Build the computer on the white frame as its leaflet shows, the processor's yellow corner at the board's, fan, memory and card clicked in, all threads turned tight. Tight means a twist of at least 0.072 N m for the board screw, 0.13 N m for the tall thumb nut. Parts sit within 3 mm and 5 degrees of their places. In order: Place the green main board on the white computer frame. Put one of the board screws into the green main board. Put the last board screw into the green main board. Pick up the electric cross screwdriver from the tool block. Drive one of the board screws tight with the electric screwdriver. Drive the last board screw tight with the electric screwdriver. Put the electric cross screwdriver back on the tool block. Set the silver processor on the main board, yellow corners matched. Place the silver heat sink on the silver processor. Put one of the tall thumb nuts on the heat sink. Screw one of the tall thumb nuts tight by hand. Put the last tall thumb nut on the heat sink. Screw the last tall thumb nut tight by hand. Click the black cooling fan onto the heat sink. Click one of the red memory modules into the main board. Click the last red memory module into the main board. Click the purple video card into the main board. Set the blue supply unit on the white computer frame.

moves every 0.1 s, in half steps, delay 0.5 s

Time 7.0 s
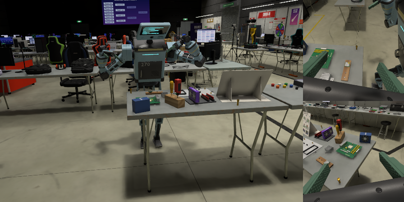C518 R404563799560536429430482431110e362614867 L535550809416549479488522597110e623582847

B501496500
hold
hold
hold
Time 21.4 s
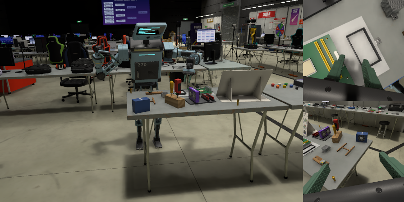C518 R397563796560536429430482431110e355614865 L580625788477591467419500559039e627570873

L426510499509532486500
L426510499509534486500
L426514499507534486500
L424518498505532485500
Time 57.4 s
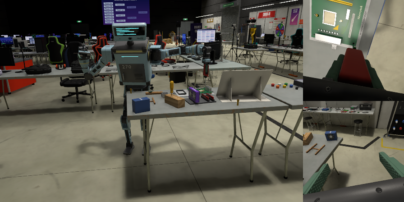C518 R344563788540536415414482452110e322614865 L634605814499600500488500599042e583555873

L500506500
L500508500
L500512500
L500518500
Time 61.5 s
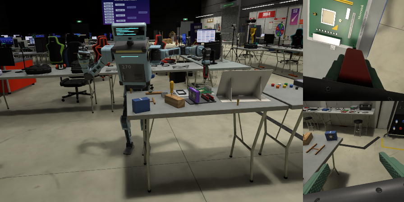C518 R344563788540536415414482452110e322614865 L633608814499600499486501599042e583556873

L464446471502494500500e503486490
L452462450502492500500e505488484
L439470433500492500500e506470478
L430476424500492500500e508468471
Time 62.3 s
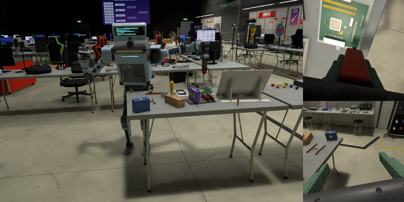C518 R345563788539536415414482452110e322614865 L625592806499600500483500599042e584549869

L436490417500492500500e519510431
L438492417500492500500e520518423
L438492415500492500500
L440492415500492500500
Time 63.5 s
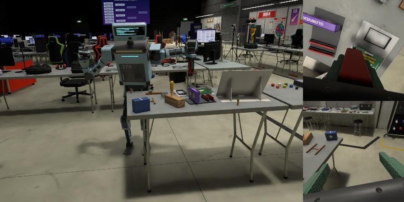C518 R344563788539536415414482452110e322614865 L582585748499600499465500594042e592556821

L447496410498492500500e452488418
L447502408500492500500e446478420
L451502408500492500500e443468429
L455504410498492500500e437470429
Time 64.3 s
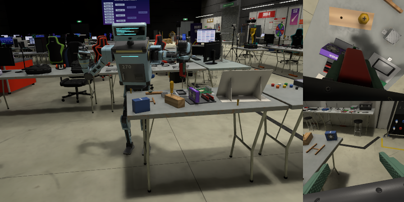C518 R344563788539536415414482452110e322614865 L559585709499600501454499589042e573558779

L496530480e485506489
L503520492
hold
hold
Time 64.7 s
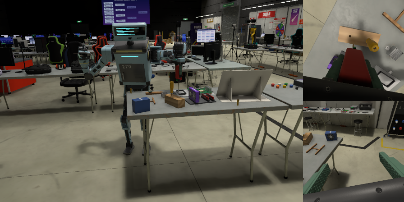C518 R344563788539536415414482452110e322614865 L552587694499600500450500586042e559555766

hold
L500504502
L498508502500498498500
L498510502
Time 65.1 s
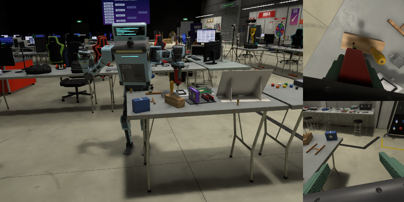C518 R344563788539536415414482452110e322614865 L551592689499600499449500586042e557556765

L498510502502498500500
L498510502
L498510500
L500510500
L500510502
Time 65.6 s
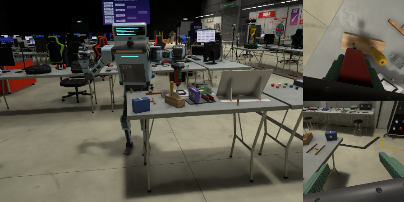C518 R344563788540536415414482452110e322614865 L550594690500600499448501585042e557557765

L500510502
L500508500
L500504500
hold
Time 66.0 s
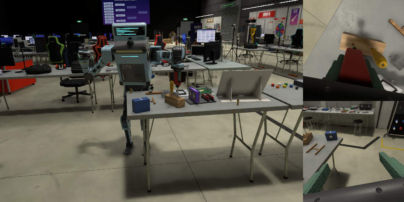C518 R344563788540536415414482452110e322614865 L550597690500600500447500585042e557558765

hold
hold
L502500498
hold
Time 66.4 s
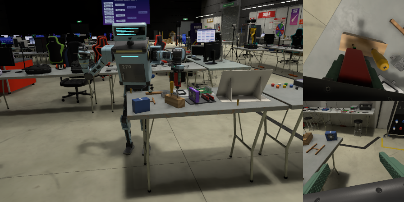C518 R344563788540536415414482452110e322614865 L550598690500600500447500585042e558559765

hold
L500502498
L500506498
L500510498
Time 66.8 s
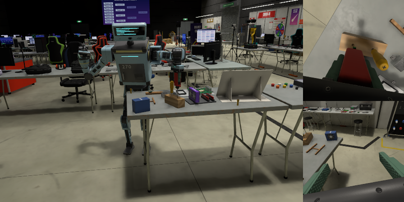C518 R344563788540536415414482452110e322614865 L550598690500600500447499585042e558559765

hold
hold
hold
hold
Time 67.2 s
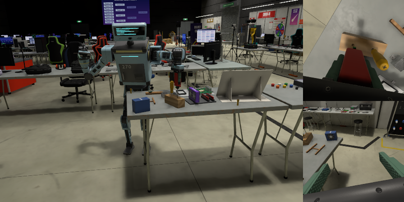C518 R344563788540536415414482452110e322614865 L550598690500600501447499585042e557559765

hold
hold
L500508500
L500516500
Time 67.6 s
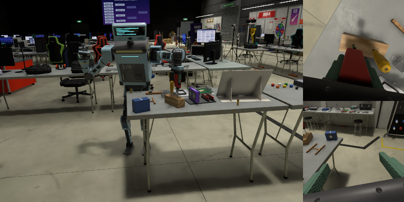C518 R344563788540536415414482452110e322614865 L550600689500600500447500585042e557560765

L500522502
L500520502
L500520500
L500520500
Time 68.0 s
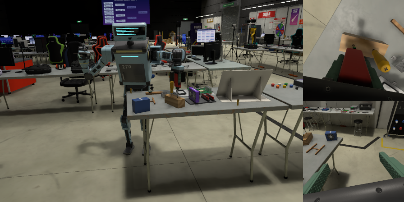C518 R344563788540536415414482452110e322614865 L550601689500600500447500585042e558560765

L500522500
L500520500
L500518500
L500516502
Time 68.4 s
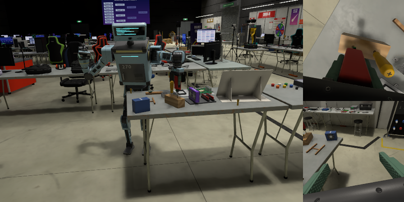C518 R344563788540536415414482452110e322614865 L550606689500600500447500585042e558563765

L500508502
hold
hold
L500500500500500500522
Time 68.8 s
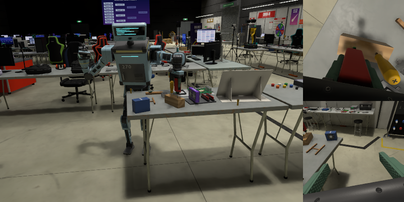C518 R344563788540536415414482452110e322614865 L550611689500600500447500585042e559565766

hold
hold
hold
L500494500
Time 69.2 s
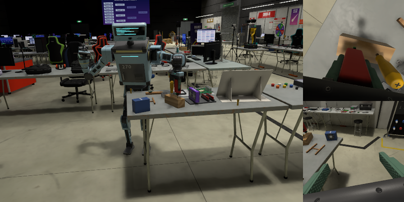C518 R344563788540536415414482452110e322614865 L550612690500600500447500585042e559565766

L500484500
L498474500
L498468500
L500464500
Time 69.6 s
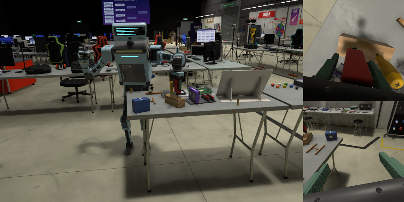C518 R344563788540536415414482452110e322614865 L550612690500600500447500585064e559565766

L502460500
L502456500
L500452500
L500450500
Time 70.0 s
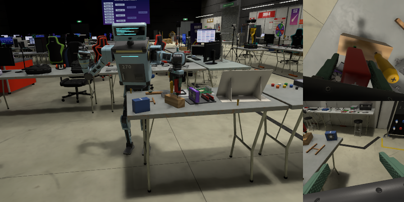C518 R344563788540536415414482452110e322614865 L550607689500600500447500585064e558563766

L500446500
L500448500
L500454500
L500468500
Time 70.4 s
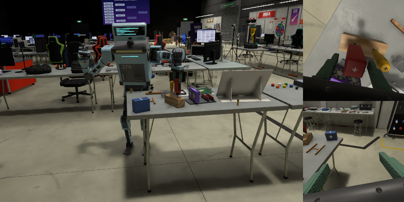C518 R344563788540536415414482452110e322614865 L550596690500600500447500585064e557559765

L500484500
hold
hold
B499500501
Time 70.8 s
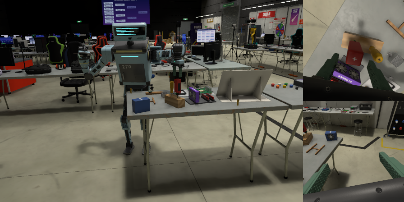C518 R344563788540536415414482452110e322614865 L550586690500600500447500585064e555553764

B491499510
L500500500 B478497527
B464495544
L501494510498500500500 B455493555
B451493559
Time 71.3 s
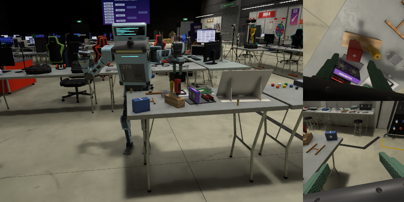C518 R345563788540536416414482452110e322614865 L551584690500600500447500585064e554552764

B454493556
B463494546
B477496530
B491499512
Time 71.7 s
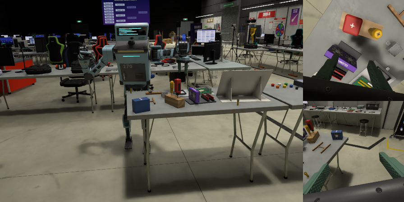C518 R355563791551536422422482441110e321614864 L573584723500600500436500577064e564552790

hold
hold
hold
L501496504
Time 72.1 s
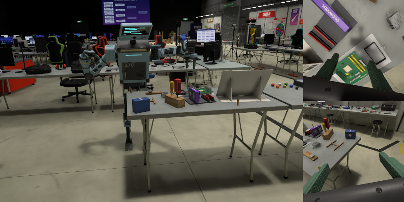C518 R362562795560535428429482432110e321614863 L587584753500600499427500569064e572552824

hold
hold
L496502501500500500486
L473506510500496500500
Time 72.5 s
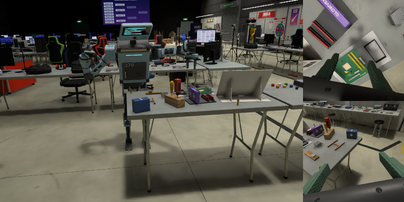C518 R363563794560536428429482432110e321614862 L587584751500600500427500569064e572552824

L448510520500490500500
L424516528500484500500e529514531
L410522534499478502500e529508533
L402526538499474502500e522516527
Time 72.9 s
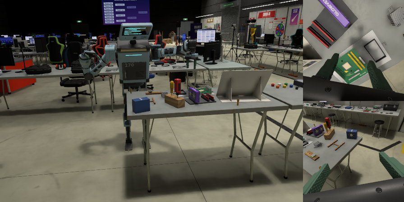C518 R363563794560536428429482432110e321614863 L586585752500600500427500568056e572552824

L402526538501472503500e514520520
L400528537501472503500
L402530538501470503500
L402534538501470503500
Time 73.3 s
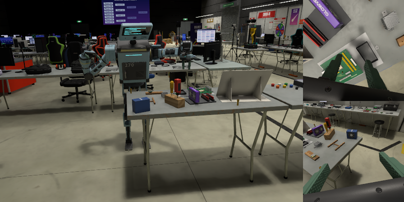C518 R363563794560536428429482432110e321614863 L572588757501600500420501560050e578555831

L403536536499472502500
L403540534500472500500
L405542534502472501500
L408546533501472503500
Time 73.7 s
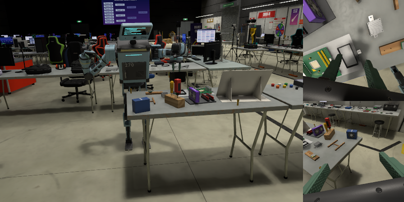C518 R363563794560536428429482432110e321614863 L548595766500600500408500539050e580560834

L410550532499472502500e481518476
L415554531499474502500
L417558532502476501500
L422566530502480501500
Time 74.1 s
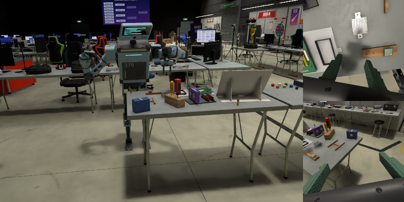C518 R363563794560536428429482432110e321614863 L527604773501600500402501518050e578564830

L427572525499482502500
L441572522499486502500
L454568518500490500500
L468560512
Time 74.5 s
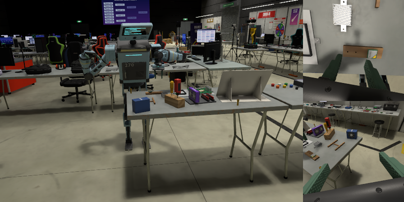C518 R363563794560536428429482432110e321614863 L508616780501600500400501499050e572569824

L478548507499498502500
L490526505
L497508501
hold
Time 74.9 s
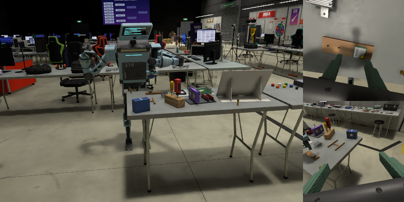C518 R363563794560536428429482432110e321614863 L497630784500600500400500490050e565578819

L500500500
L500502500
L499516496
L501530492
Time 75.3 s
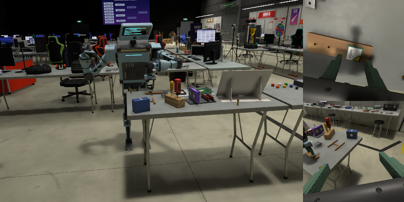C518 R363563794560536428429482432110e321614863 L494637785500600500401500489050e564582819

L500534494
L501528498
L500516500
L500504500500500500500e499494497
hold
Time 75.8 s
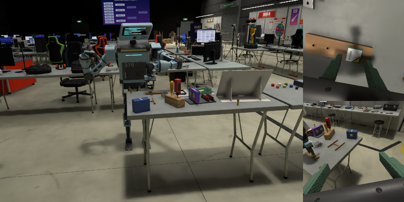C518 R363563794560536428429482432110e321614863 L494640784500600500401500490050e563583819

hold
L500502500500500500460
L500500500500500500460
L500500500500500500460
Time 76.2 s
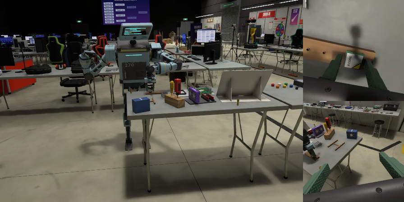C518 R363563794560536428429482432110e321614863 L494644784500600500401500490050e563585819

L500500500500500500463
L500498500
L500494500
L500488500
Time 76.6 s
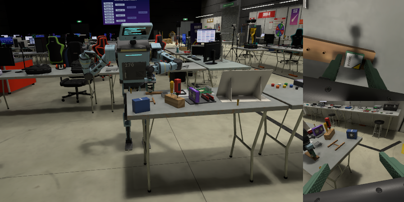C518 R363563794560536428429482432110e321614863 L494644784500600500401500490034e563584819

L500482500
L502478501
L515478501500502500500
L532480499500504500500
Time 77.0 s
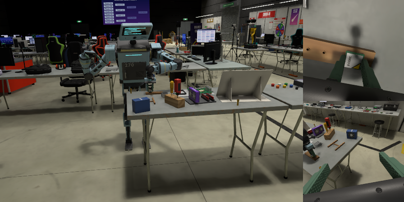C518 R363563794560536428429482432110e321614863 L494644784500600500401500490034e563584819

L554482498500512500500
L575484499500520500500
L589486500500528500500
L596488500500534500500
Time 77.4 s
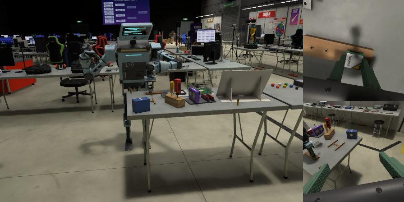C518 R363563794560536428429482432110e321614863 L495639784500600500400500490034e564582819

L596492500500536500500
L594494499501536498500
L592496498501536498500
L590496498500536500500e533478552
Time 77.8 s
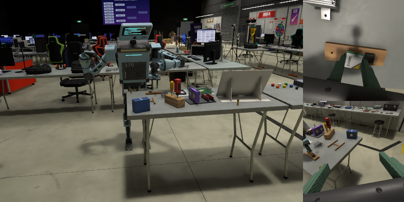C518 R363563794560536428429482432110e321614863 L513635784500600500400500508034e574578828

L590498498500536500500e528478548
L589498500498536499500
L587500499498536499500
L587500499501536498500
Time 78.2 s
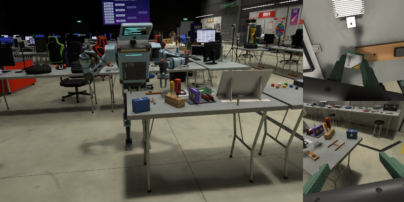C518 R363563794560536428429482432110e321614863 L534634784500600500406500534034e583574841

L588500497501536498500
L588502497500536500500
L589504500500536500500
L589504500500536500500
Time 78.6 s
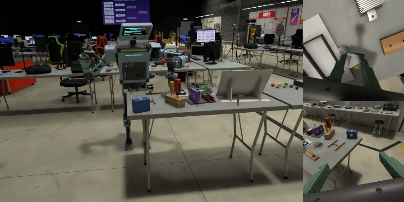C518 R363563794560536428429482432110e321614863 L553634784500600500419500558034e589571851

L590504498498536499500
L590506498498536499500
L594508499501536498500
L596510498501536498500
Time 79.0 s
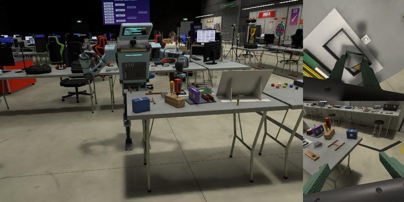C518 R363563794560536428429482432110e321614863 L573634784500600500438499578034e591570858

L594512497501536498500e497498490
L590514498498534499500e496498486
L581514499498526499500
L568518500501520498500
